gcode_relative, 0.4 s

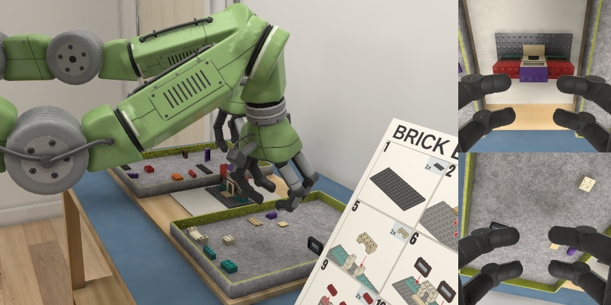R 522 -228 101, 22 10 -97, -42 91 0, 24, tips 18 -20 130, 18 20 130, -18 20 131, -18 -20 131. L 575 3 103, 1 0 -100, 1 100 0, 38, tips 18 26 130, 18 -28 131, -18 -26 131, -18 26 130. Base. Camera 113 -865 425, 43 85 -31, 89 -45 1

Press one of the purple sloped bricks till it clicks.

T1 G91 G1 X0.0 Y0.0 Z0.0 A0.0 B0.0 C0.0 S23.9
T2 G91 G1 X-2.5 Y2.0 Z-0.4 A0.7 B0.9 C-7.8 S19.1
T2 M100 (thumb) 0.1 -10.7 -0.7
T2 M100 (index) 0.0 10.4 0.1
T2 M100 (middle) 0.0 12.0 0.1
T2 M100 (ring) 0.0 -11.9 0.1
